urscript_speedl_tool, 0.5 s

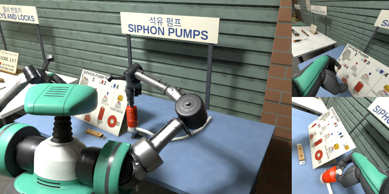R -94 591 1151, -1 100 -1, -9 1 100, 12, tips 14 32 124, 24 58 125, 6 60 125, -10 41 57, -22 41 52. L -408 525 1228, 63 71 32, 45 0 -89, 34, tips 15 -13 125, 15 -81 126, 6 -43 74, -10 -40 66, -21 -39 59. Base. Camera 786, -2 44 90, 100 4 0

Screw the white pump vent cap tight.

speedl(in_tool([0.000, 0.000, 0.001, 0.00, 0.01, 1.96]), a=5) # right
rq_move(255) # right
set_thumb([0.000, 0.000, 0.000]) # right
set_index([0.000, 0.000, 0.000]) # right
set_middle([0.000, 0.000, 0.000]) # right
set_ring([0.000, 0.002, -0.002]) # right
set_little([-0.001, 0.002, -0.002]) # right
speedl(in_tool([0.000, 0.000, 0.000, 0.00, 0.00, 0.00]), a=5) # left
rq_move(165) # left
set_thumb([0.000, 0.000, 0.000]) # left
set_index([0.000, 0.000, 0.000]) # left
set_middle([0.000, 0.000, 0.000]) # left
set_ring([0.000, 0.000, 0.000]) # left
set_little([0.000, 0.000, 0.000]) # left
set_base([0.000, 0.000, 0.000])
